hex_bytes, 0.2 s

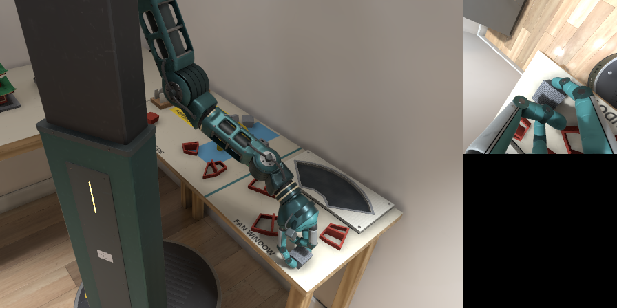R 222 729 588, 28 91 -29, -64 41 65, 46, tips 0 30 107, 28 16 157, -27 16 157. Base. Camera 759, 4 60 80, 100 -6 0

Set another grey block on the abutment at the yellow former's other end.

8007EE7D8800800800CA2800800800800800800800800800800800800
